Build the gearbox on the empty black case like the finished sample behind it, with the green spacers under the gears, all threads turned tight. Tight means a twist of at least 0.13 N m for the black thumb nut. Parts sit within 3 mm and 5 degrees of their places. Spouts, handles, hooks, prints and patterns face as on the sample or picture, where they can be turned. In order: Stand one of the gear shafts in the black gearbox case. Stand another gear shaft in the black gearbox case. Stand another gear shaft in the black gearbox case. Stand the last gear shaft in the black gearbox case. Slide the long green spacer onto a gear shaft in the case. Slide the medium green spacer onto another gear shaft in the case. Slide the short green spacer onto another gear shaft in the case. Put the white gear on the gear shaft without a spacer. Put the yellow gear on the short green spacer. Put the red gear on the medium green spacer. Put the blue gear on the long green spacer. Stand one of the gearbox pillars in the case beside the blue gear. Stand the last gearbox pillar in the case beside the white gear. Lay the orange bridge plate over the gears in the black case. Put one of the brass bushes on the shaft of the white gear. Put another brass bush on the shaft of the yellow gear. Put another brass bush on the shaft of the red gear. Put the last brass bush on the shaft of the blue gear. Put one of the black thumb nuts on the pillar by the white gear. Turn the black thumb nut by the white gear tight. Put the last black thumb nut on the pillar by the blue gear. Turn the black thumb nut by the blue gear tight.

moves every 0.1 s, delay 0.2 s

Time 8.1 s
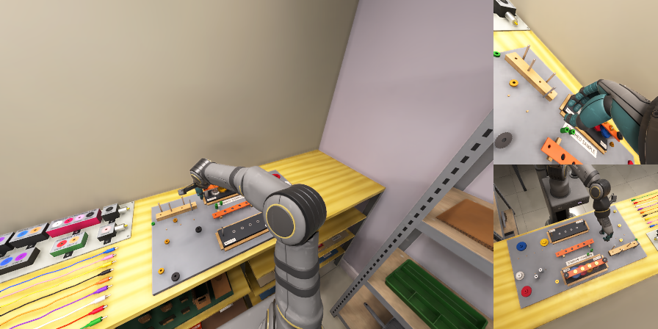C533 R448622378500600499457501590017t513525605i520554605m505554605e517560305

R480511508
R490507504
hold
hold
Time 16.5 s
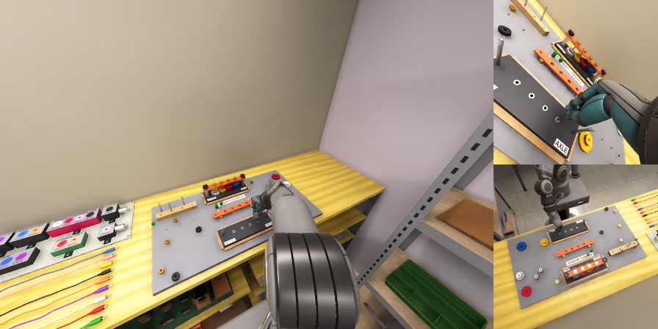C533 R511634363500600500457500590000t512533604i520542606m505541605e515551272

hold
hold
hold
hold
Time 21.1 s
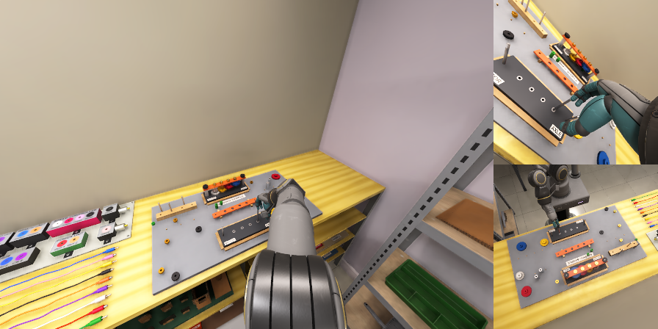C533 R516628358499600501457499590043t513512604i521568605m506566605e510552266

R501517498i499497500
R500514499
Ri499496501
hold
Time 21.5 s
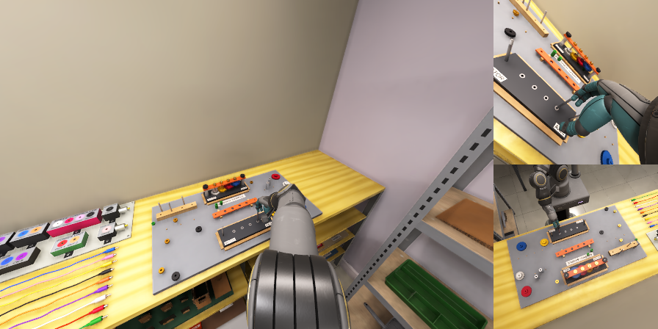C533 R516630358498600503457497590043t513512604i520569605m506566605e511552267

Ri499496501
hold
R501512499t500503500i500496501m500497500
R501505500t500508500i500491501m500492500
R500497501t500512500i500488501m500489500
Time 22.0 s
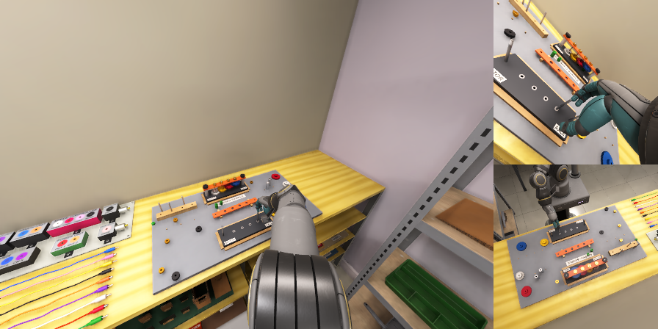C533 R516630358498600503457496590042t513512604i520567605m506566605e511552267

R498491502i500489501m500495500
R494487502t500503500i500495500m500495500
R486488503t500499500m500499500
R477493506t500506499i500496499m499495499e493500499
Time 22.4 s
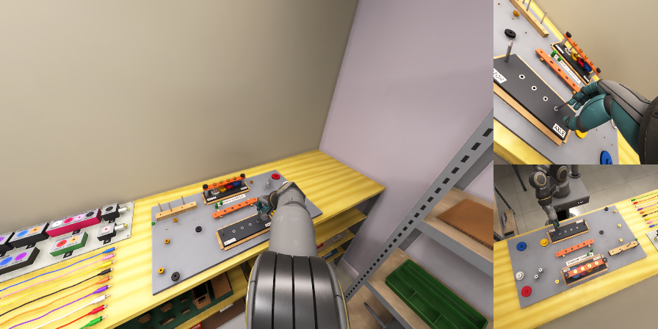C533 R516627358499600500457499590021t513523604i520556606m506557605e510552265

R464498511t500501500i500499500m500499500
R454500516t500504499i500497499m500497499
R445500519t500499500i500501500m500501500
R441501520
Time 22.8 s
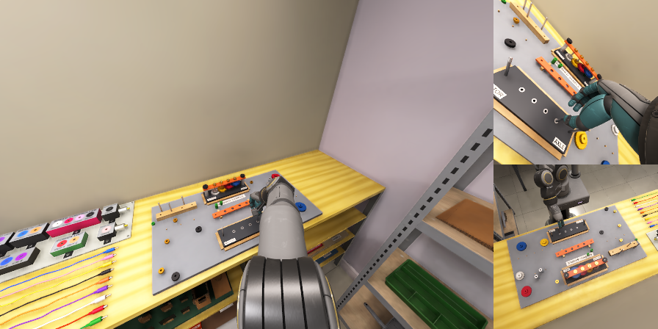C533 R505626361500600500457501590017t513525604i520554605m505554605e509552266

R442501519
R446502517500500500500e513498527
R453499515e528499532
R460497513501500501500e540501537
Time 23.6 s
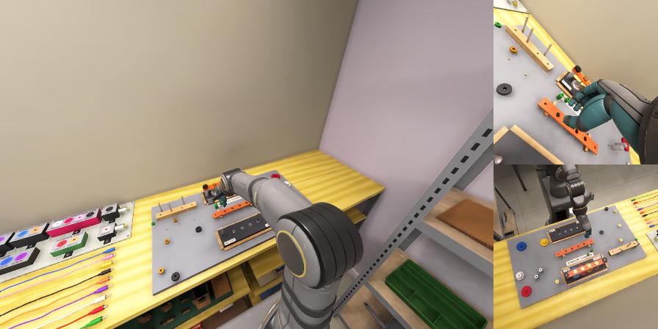C533 R473626371500600499457500590018t513524604i520554605m505555605e524552286

R450501517
R441501520
R437502520
R437501520
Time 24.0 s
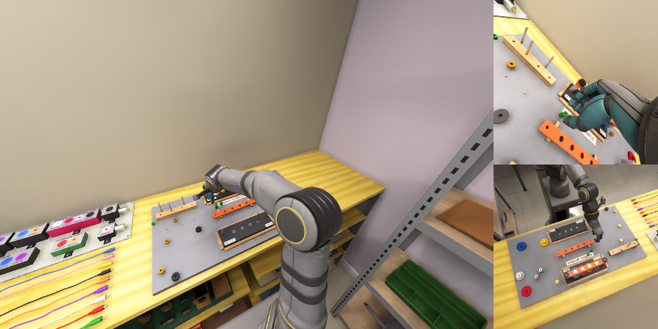C533 R457626377500600499457501590018t513524604i520554605m505555605e522557300

R438500519
R444500517
R452500515501500501500
R465502511
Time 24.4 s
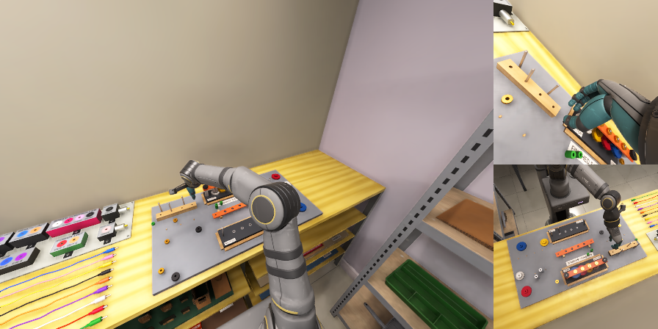C533 R434627384501600499457501590018t513524604i520554605m505555605e511567313

R477503508
R488502504
R495501502
hold
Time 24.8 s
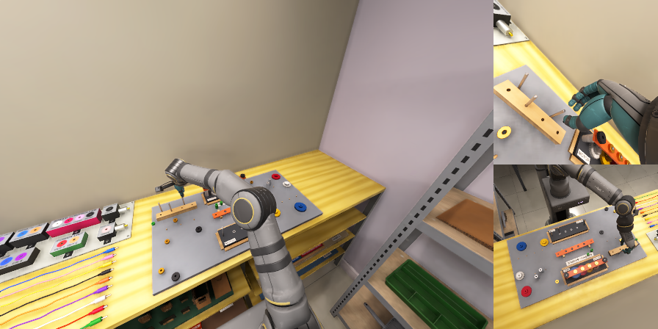C533 R426628387500600500457500590018t513524604i520554605m505555605e503574317

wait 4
R501499500
R501498499
hold
R501499500
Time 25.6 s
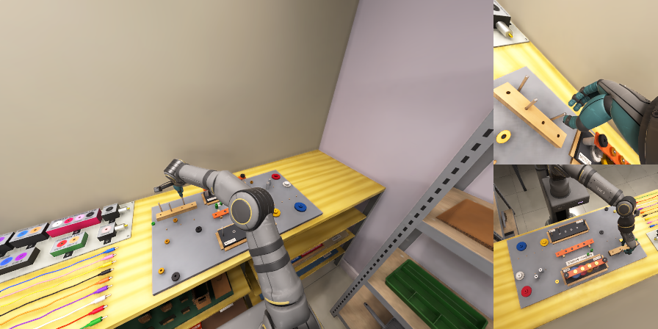C533 R426628387500600500457500590018t513524604i520554605m505555605e502574317

hold
hold
R501506501
R501512501
R501517501
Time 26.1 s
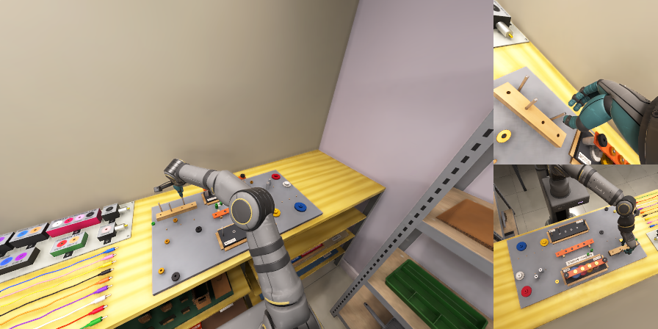C533 R426628387500600500457500590018t513524604i520554605m505555605e502574317

R500518500e501505505
R500517500
R501516500
R501511500
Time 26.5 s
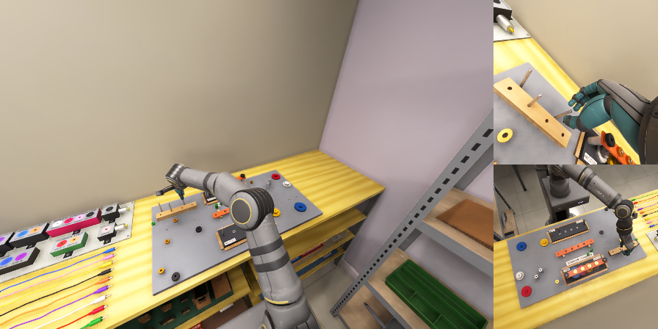C533 R426635387500600500457500590018t513524604i520554605m505555605e503575319

hold
hold
hold
Rt500502500i500498500m500498500
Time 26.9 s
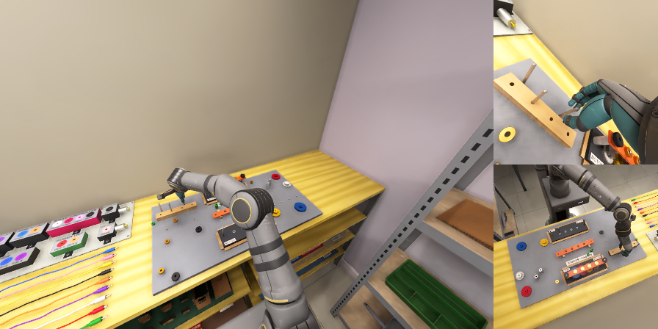C533 R426637387500600500457500590018t513524604i520554605m505555605e503576319

Rt500504500i500496500m500496500
Rm500496500
Rt500503500i500496500m500496500
Rt500503500i500496500m500496500
Rt500503500i500496500m500496500
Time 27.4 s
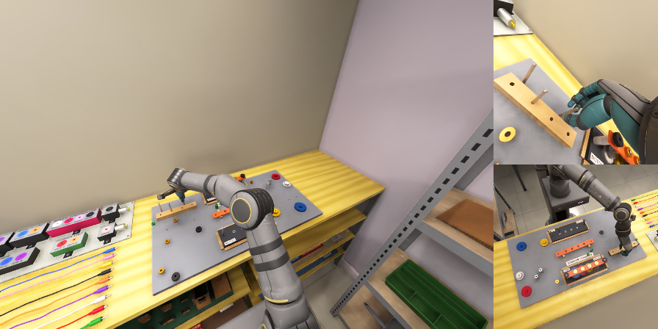C533 R426637387500600500457500590010t513528604i520550605m505550605e503576319

Rt500503500i500495500m500496500
Rt500503500i500495500m500495500
Rt500503500i500495500m500495500
Rt500503500m500496500
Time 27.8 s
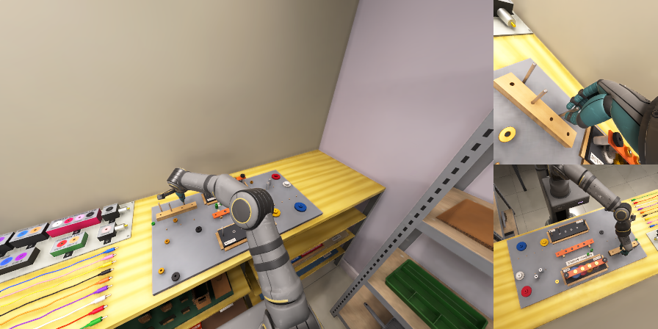C533 R426637387500600500457500590002t513531604i520545605m505546605e503576319

R501498501t500504500
R501491501t500501499m500500499
R501483501
R501475500t500501499i499497499m500499499
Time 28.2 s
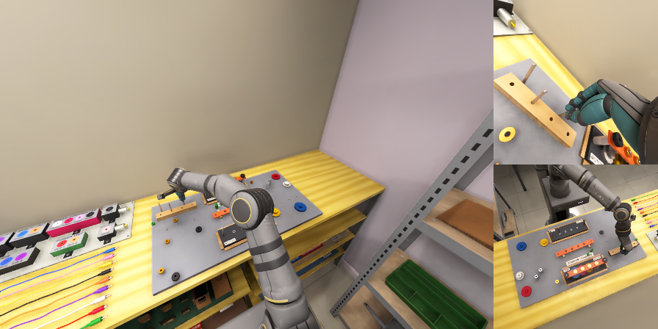C533 R426635387500600500457500590000t513533604i520543606m505543605e503576319

R502474500m500498500
R507479498t500502500
R513486496
R524493491
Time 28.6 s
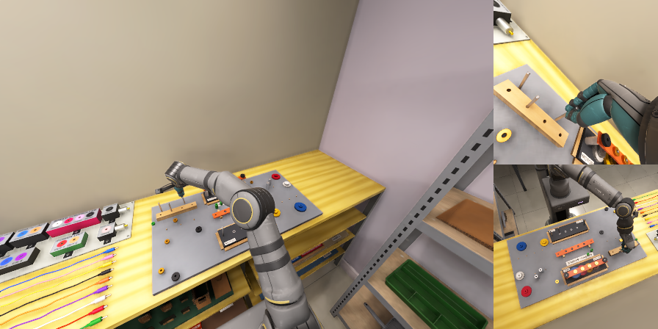C533 R427628387500600500457500590000t513532604i520542605m505542605e503574318

R535497488
R546500483
R555501481
R560502479
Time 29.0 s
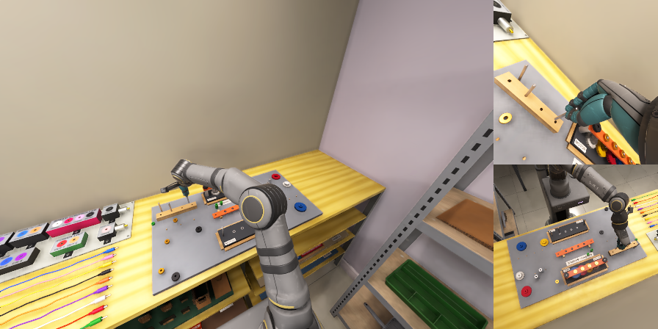C533 R439627382499600500457499590000t513533604i520542605m505542605e512566312

R562502478
R562502478
R561501478e518481451
R554501480e507485453
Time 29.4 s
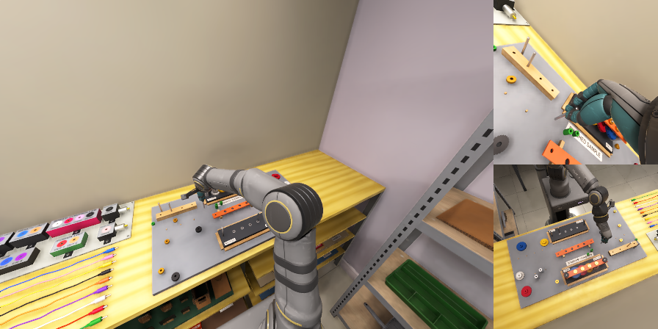C533 R460627375499600501457499590000t513533604i520542605m505542605e522556298

R547502483499500499500e492488454
R541503485e472492455
R546504485499500499500e463496454
R552502483
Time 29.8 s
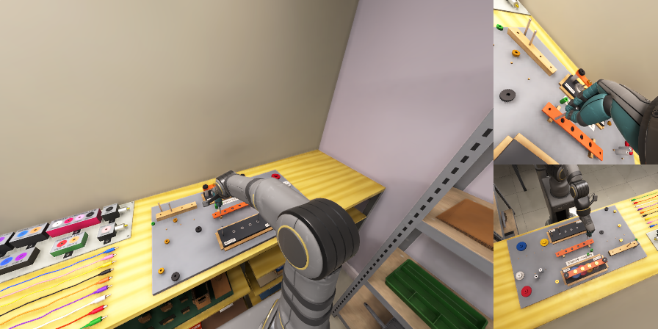C533 R475628369500600500457500590000t513533604i520542605m505542605e520552281

R556499481
R554498481
R547499483
R537501487
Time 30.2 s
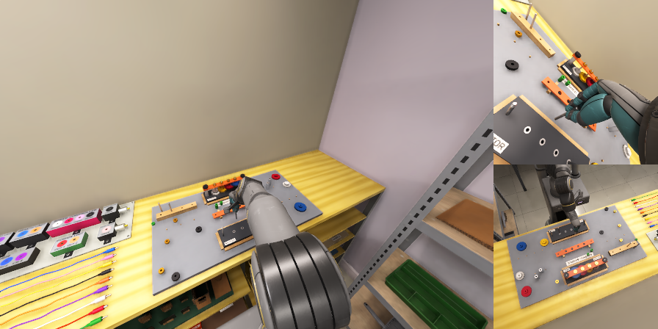C533 R493629362500600500457500591000t513533604i520542605m505542605e511552268

R524506492500500500500
R514511496
R507511498
hold
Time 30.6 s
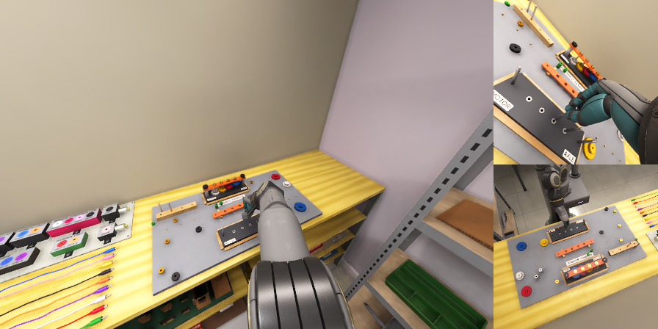C533 R503631358500600500457500590000t513533604i520542605m505542605e511552265

hold
R500500501
hold
hold
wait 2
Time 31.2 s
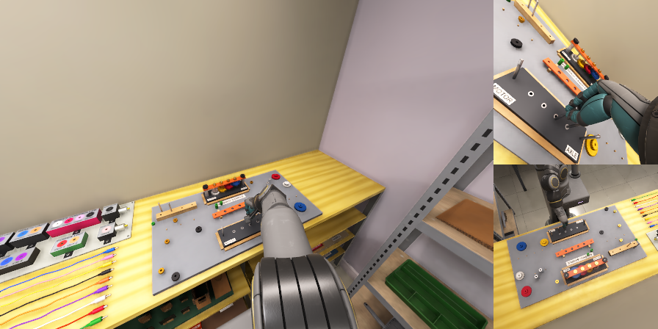C533 R504632358500600500457500590000t513533604i520542605m505542605e512552265

R499500502
hold
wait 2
R499500502
R498501504
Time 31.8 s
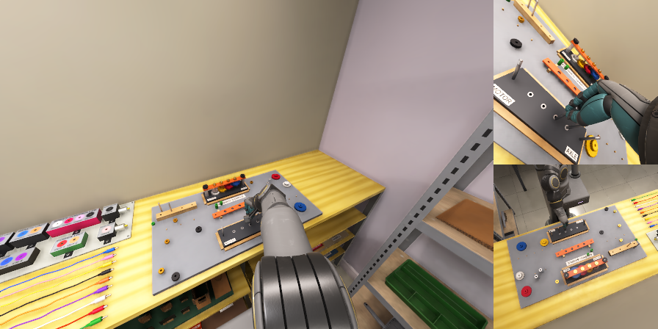C533 R504632358500600500457500590000t513533604i520542605m505542605e512552265

R498502505
R499503504
R500504502
R500504501
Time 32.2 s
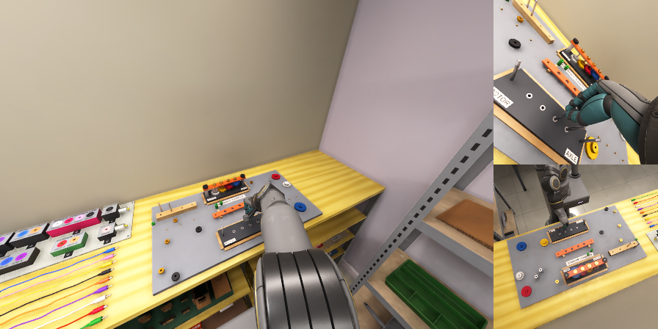C533 R503633360500600500457500590000t513533604i520542605m505542605e513552267

R498503502
R497502503
R497502500
R498502496
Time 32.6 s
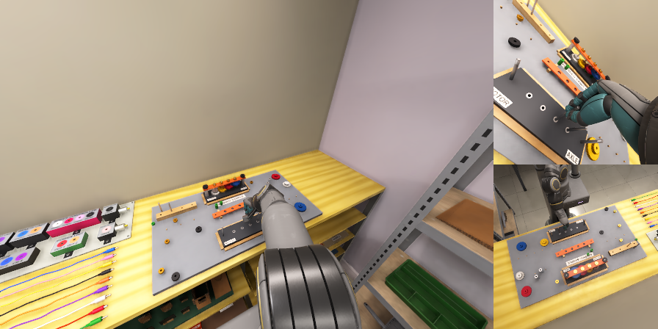C533 R502633360500600500457500590000t513533604i520541605m505541605e513552268

R501501494
R503501495
R506501498
R507501501
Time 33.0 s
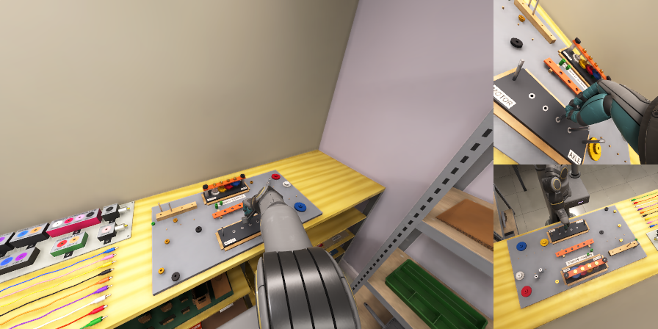C533 R503634358500600500457500590000t513533604i520541605m505541605e513552266

R506501504
R504501507
R500501508
R497501507
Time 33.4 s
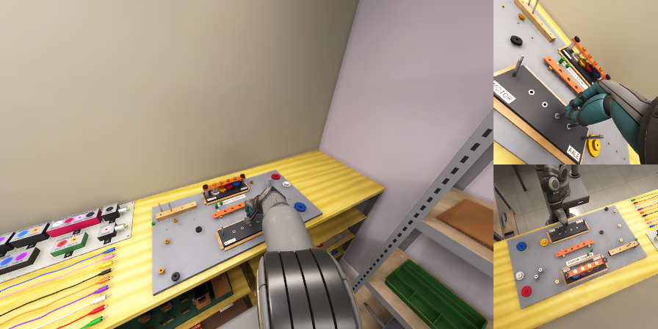C533 R504634359500600500457500590000t513534604i520541605m505541605e513552267

R494501504
R493501501
R496501498
R501500497
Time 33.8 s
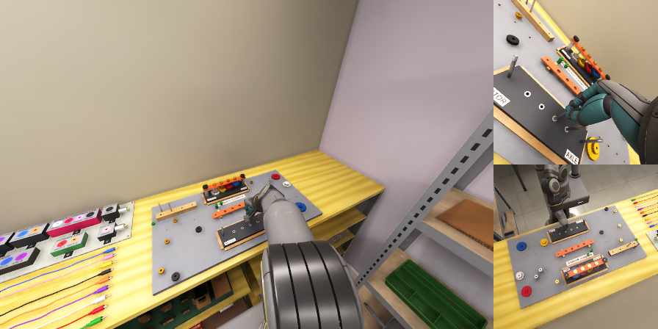C533 R502634361500600500457500590000t513534604i520541605m505541604e514551269

R503500497
hold
hold
hold
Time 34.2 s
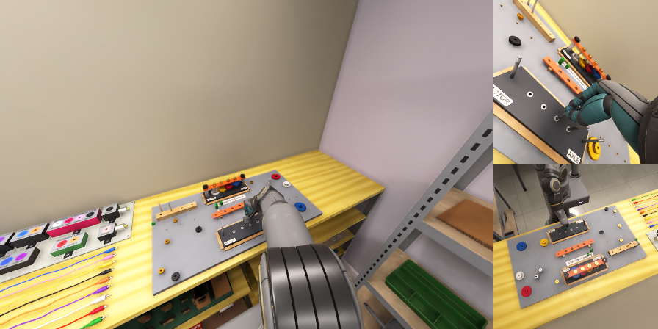C533 R503634359500600500457500590000t513534604i520541605m505541604e514552268

Rt501499500m500501500
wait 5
Rt500499500i500499500
Ri500499500
Ri500499500
hold
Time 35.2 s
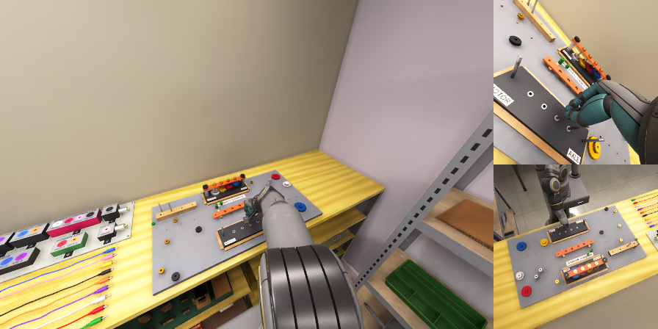C533 R503634359500600500457500590000t514532604i520542605m505541604e514552268

Rt500499500
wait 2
Rt499495500m503513502
Rm503512501
Rm503512501
Rm502509501
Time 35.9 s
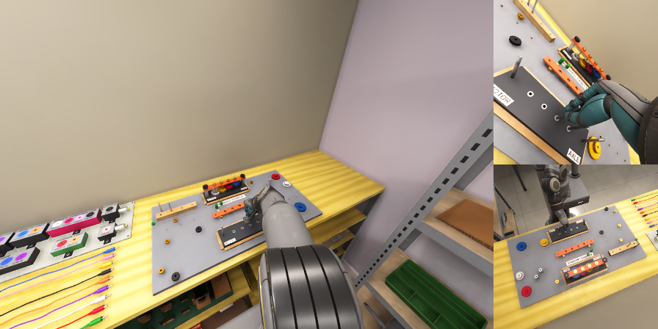C533 R503634359500600500457500590003t513529604i520541605m506547605e514552268

Rm499502501
Rm499498501
Rm498495500
R500499501i500507501m498497499
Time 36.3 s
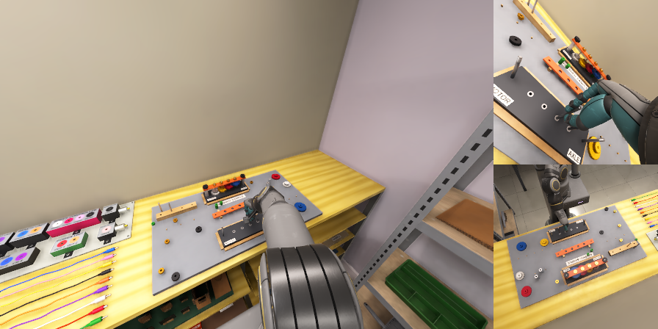C533 R503634359500600500457500590010t513526604i520541605m508556606e514552268

R500492501t500495501i501516501m498505499
R501483501t500489500i501521501m499511499
R501476500t500487500i501520500m500514500
R501475499t500490500i499514499e488504488
